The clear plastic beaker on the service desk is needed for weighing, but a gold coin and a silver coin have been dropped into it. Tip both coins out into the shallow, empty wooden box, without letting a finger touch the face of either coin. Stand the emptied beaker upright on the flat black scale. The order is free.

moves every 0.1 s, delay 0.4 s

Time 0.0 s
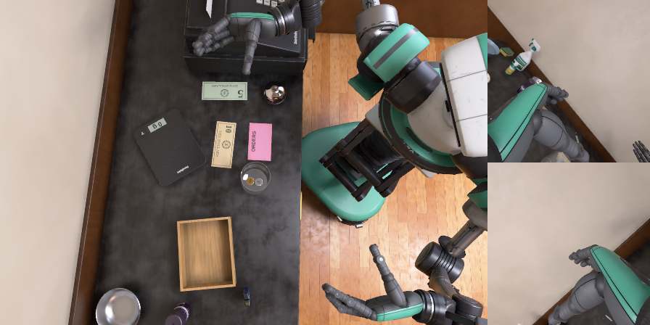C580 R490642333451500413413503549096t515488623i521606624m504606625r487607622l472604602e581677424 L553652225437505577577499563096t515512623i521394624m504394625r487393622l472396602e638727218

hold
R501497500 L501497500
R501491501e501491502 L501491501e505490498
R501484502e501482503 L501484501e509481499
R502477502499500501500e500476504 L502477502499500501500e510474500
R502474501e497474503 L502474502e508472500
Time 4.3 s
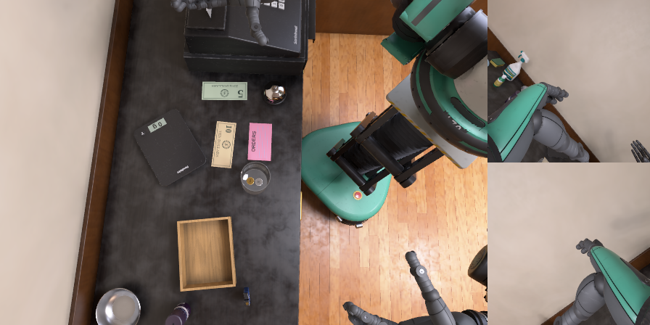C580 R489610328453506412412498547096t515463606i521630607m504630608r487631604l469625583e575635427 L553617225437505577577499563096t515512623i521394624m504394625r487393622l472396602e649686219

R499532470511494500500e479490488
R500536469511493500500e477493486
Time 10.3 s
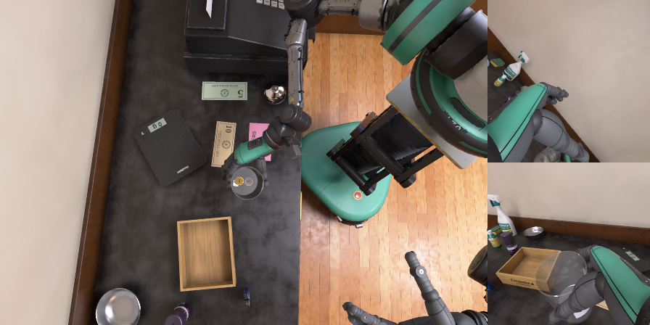C580 R501702274489575434401488502086t515491624i521590626m504592626r487588622l472584609e542679390 L553617225437505577577499563096t515512623i521394624m504394625r487393622l472396602e648686219

R491498493505499503500
R485497487509498506500
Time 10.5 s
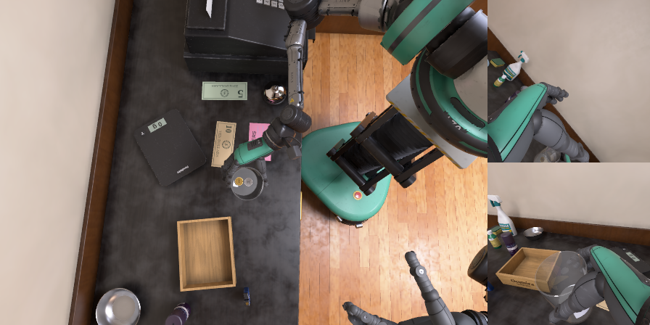C580 R501702274489574434401487502086t515491624i521590626m504592626r487588622l472584609e542679390 L553617225437505577577499563096t515512623i521394624m504394625r487393622l472396602e649686219

R479496481512497509500e489503472
R475495478514497510500
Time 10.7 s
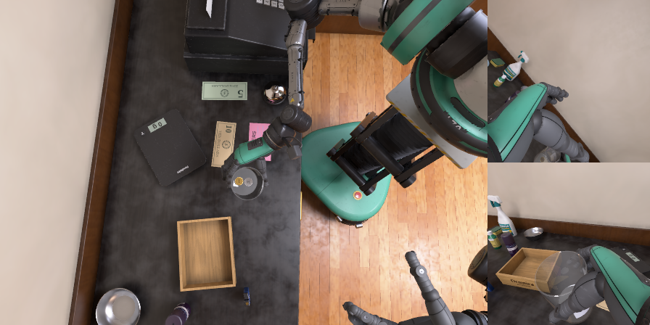C580 R501702274489574434401487502086t515491624i521590626m504592626r487588622l472584609e542679390 L553617225437505577577499563096t515512623i521394624m504394625r487393622l472396602e649686219

R474495478515497510500
R474497478515496510500
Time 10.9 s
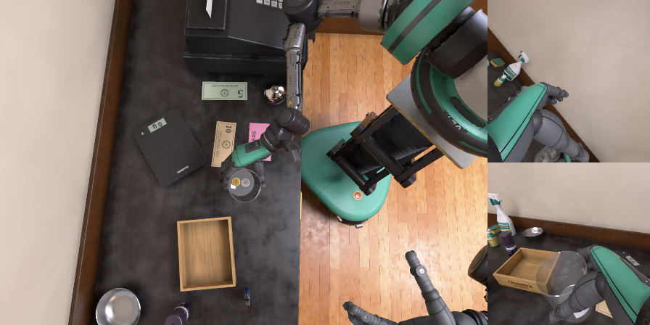C580 R498702273487577438401484500085t515491624i521590626m504592626r487588622l472584609e541680388 L553617225437505577577499563096t515512623i521394624m504394625r487393622l472396602e649686219

R474498478515496511500t498519503m501488498r501498500
R474499478515496511500
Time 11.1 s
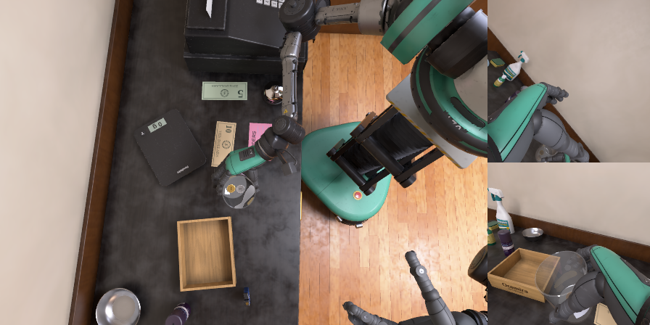C580 R493701268483582445403477496085t515491624i521590626m504592626r487588622l472584609e539681382 L553617225437505577577499563096t515512623i521394624m504394625r487393622l472396602e649686219

R475500478515497511500
R476502479515497511500
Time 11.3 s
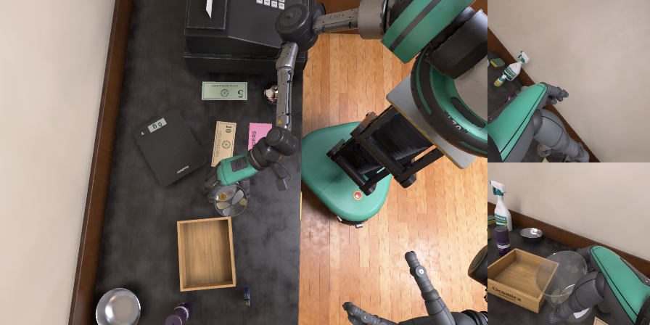C580 R486701263478587456405470489085t515491624i521590626m504592626r487588622l472584609e535681371 L553617225437505577577499563096t515512623i521394624m504394625r487393622l472396602e649686219

R477504479515496511500e496491468
R478505480515496511500t500515503i499487500m500488499r500497500e497490470
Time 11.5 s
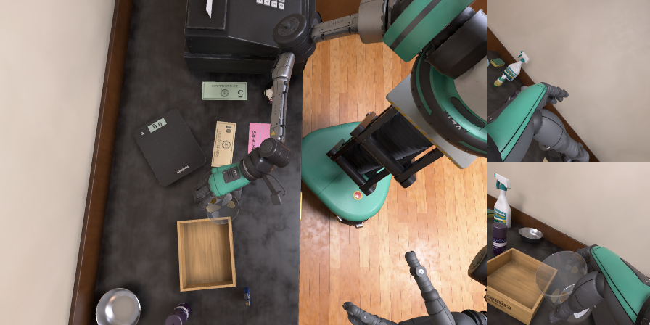C580 R482701260473589463407466485083t515493624i521590626m504592626r488588622l472584609e535681367 L553617225437505577577499563096t515512623i521394624m504394625r487393622l472396602e649686219

R480505481514497511500
R482507482514497511500
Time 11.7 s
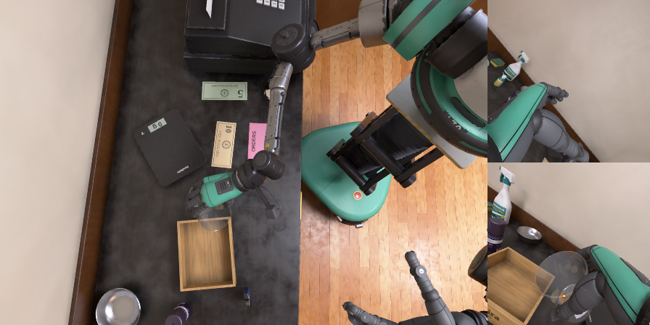C580 R476701255467590473410461478082t514494625i521590626m504591625r488588622l472584609e533680359 L553617225437505577577499563096t515512623i521394624m504394625r487393622l472396602e649686219

R484508483515496511500
R487509484515496511500
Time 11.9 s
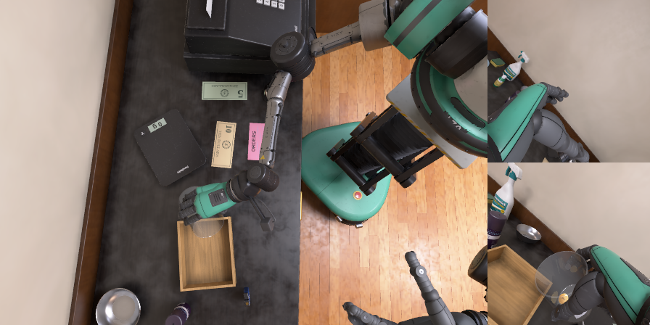C580 R470702250459590484415456469082t514494624i521590626m504591625r488588622l472584609e532677349 L553617225437505577577499563096t515512623i521394624m504394625r487393622l472396602e649686219

R489510485515496511500
R492511487515496511500
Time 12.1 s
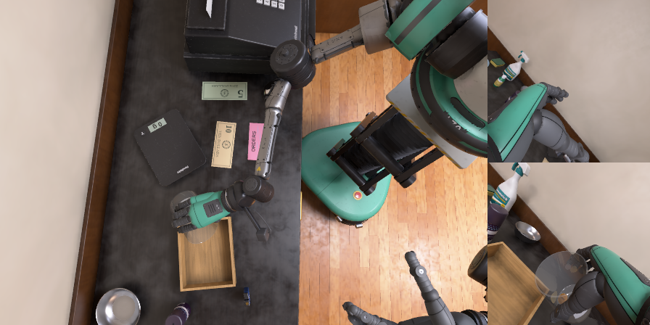C580 R465704247453588493420454463085t514491624i521590626m504591625r488588622l472584609e533676343 L553617225437505577577499563096t515512623i521394624m504394625r487393622l472396602e649686219

R494512488515496511500
R498511490515496511500
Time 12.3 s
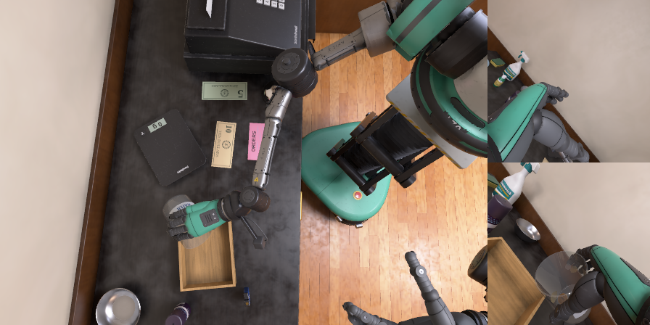C580 R462705244446584501424453455085t514491624i521590626m504591625r488588622l472584609e534674336 L553617225437505577577499563096t515512623i521394624m504394625r487393622l472396602e649686219

R501510491515497511500
R503508492515497511500
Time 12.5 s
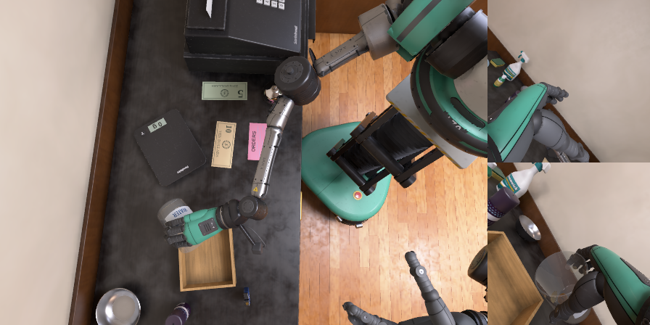C580 R460707242442581507428452449085t514491624i521590626m504591625r488587622l472584609e534674333 L553617225437505577577499563096t515512623i521394624m504394625r487393622l472396602e649686219

R505507492515496511500
R506506493515496511500
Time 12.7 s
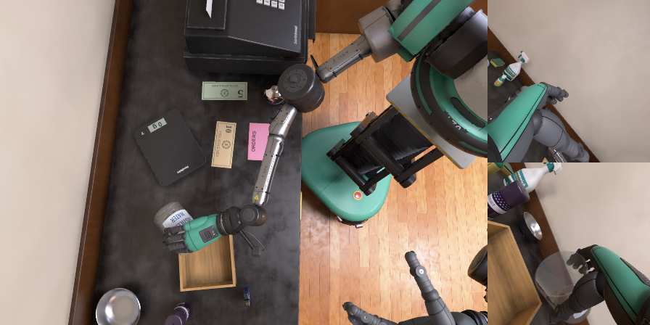C580 R459709239435575514433453442085t514491624i521590626m504591625r488587622l472584609e536673328 L553617225437505577577499563096t515512623i521394624m504394625r487393622l472396602e649686219

R506505493515496510500
R505504492514496510500
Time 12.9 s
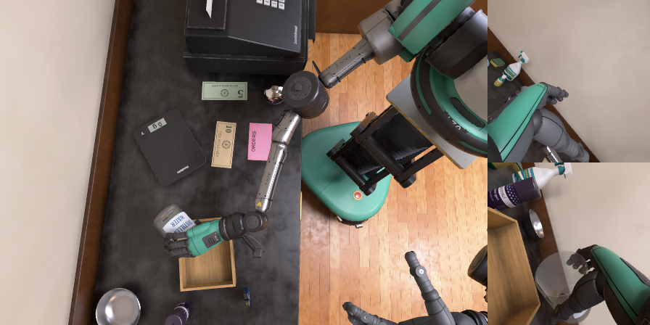C580 R459711238429568521438455436085t514491624i521590626m504591625r488587622l472584609e538673324 L553617225437505577577499563096t515512623i521394624m504394625r487393622l472396602e649686219

R505503492514497510500
R505502493512497509500
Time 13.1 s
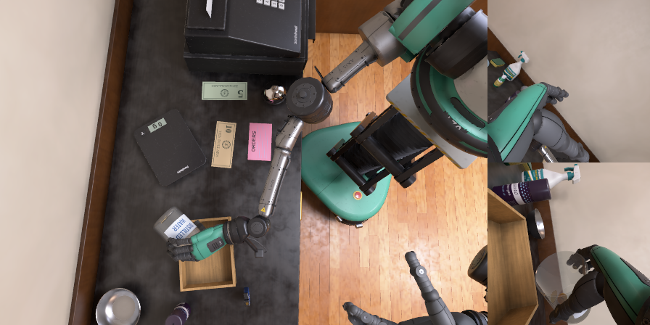C580 R460712236423559525444458429085t514491624i521590626m504591625r488587622l472584609e541673320 L553617225437505577577499563096t515512623i521394624m504394625r487393622l472396602e649686219

R505501495510498507500t500517503m501489499r500499500
R503502497507498504500
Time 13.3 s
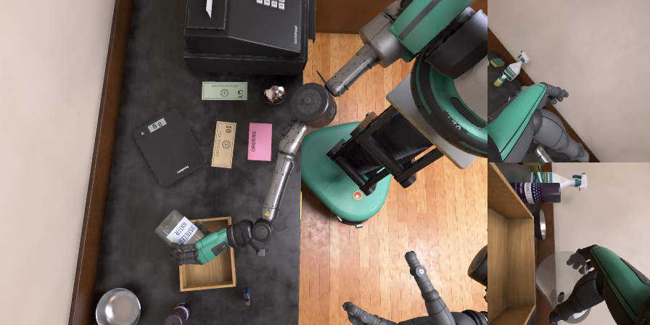C580 R460713235419550529449462423085t515491624i521590626m504591625r488587622l472584609e543673317 L553617225437505577577499563096t515512623i521394624m504394625r487393622l472396602e649686219

R502501498504499503500
hold
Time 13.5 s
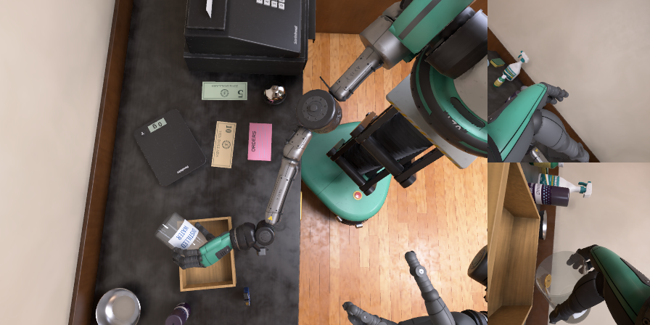C580 R461713233415541532453467418085t515491624i521590626m504591625r488587622l472584609e546673313 L553617225437505577577499563096t515512623i521394624m504394625r487393622l472396602e649686219

Rm501489499r500498500
hold
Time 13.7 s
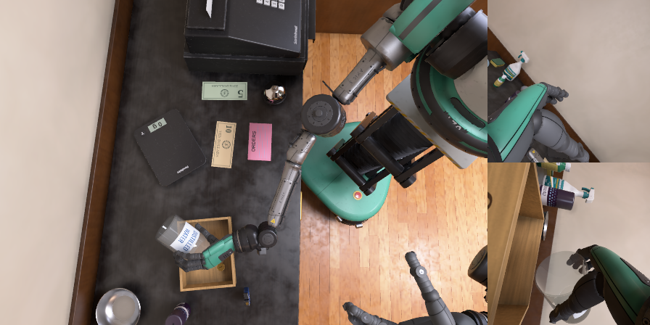C580 R462713232413535533456470416083t515493624i521590626m504591625r488587622l472584609e549673310 L553617225437505577577499563096t515512623i521394624m504394625r487393622l472396602e649686219

hold
R500498501498501499500
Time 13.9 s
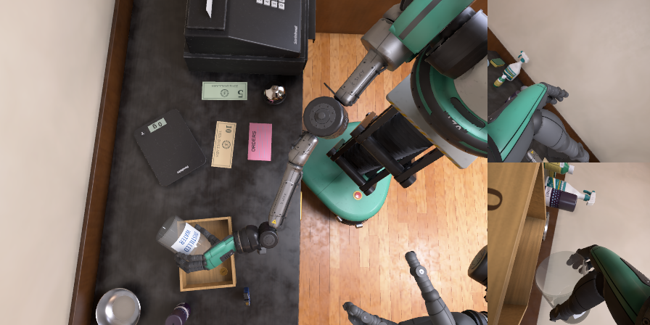C580 R462714232412533534457471415082t515494625i521590626m504591625r488587622l472584609e550673309 L553617225437505577577499563096t515512623i521394624m504394625r487393622l472396602e649686219

R499495503495501497500
R498492507490503496500
R496489512486504494500e479499521
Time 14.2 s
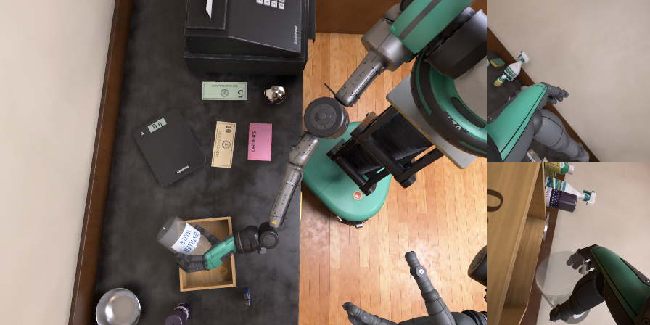C580 R462714232412533534457471415082t515494625i521590626m504591626r488587622l472584609e550673309 L553617225437505577577499563096t515512623i521394624m504394625r487393622l472396602e649686219

R495487515484505493500e479497524
R494487517483505493500e481499525
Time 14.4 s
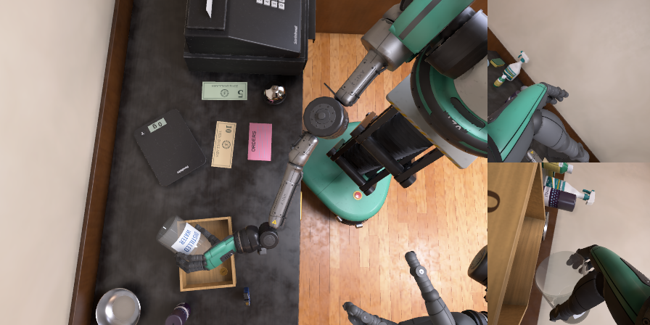C580 R462713232412535534456470416082t515494625i521589626m504591626r488587622l472584609e550673309 L553617225437505577577499563096t515512623i521394624m504394625r487393622l472396602e649686219

R495488518483506493500e484501525
R494489520483506493500
